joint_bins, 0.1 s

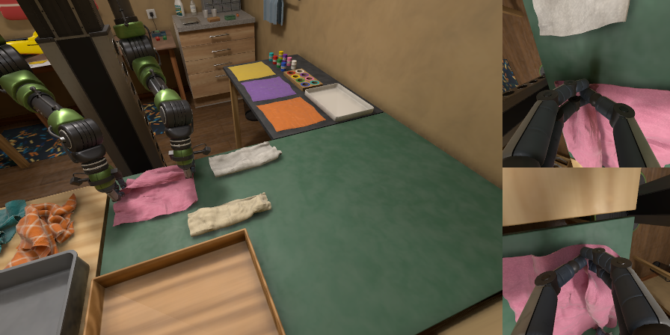R joints -36 20 57 -15 -59 -138, 481 67 28, -30 0 -95, -95 1 30, 0, tips 0 -5 145, 12 0 146, -12 5 148. L joints 13 4 79 12 -63 154, 468 300 28, -30 0 -95, 94 -17 -30, 0, tips 0 0 143, 12 -5 147, -12 2 146. Torso joints 752. Base. Camera 1090 342 600, -68 21 -70, 33 94 -4

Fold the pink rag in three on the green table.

128 128 128 128 128 128 0 128 128 128 128 128 128 128 128 128 128 128 128 128 128 128 0 128 128 128 128 128 128 128 128 128 128 128 128 128
